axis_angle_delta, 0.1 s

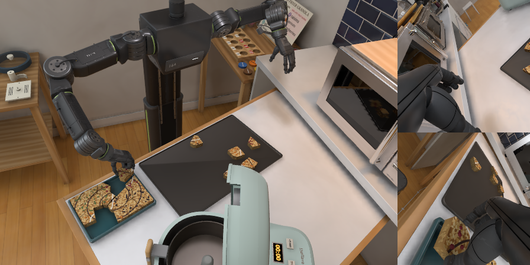R 409 -427 56, 21 -1 -98, 5 100 0, 34, tips 13 7 105, 13 70 106, 6 37 55, -9 35 48, -18 34 44. L 401 298 297, 0 -1 -100, -100 0 0, 81, tips 13 10 103, 18 -89 104, 3 -90 105, -11 -90 102, -24 -88 86. Base. Camera 1141 -608 991, -58 40 -71, 53 85 5

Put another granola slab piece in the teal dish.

right position: 0.0 -0.2 -0.6; rotation: 0.96 -0.29 -0.02 0.6; gripper: 1.9; thumb: 0.0 0.7 0.0; index: 0.0 -0.6 0.0; middle: 0.0 0.0 0.0; ring: 0.0 0.0 0.0; little: 0.0 0.0 0.0
left position: 0.0 0.0 0.0
base: 0.0 0.0 0.0
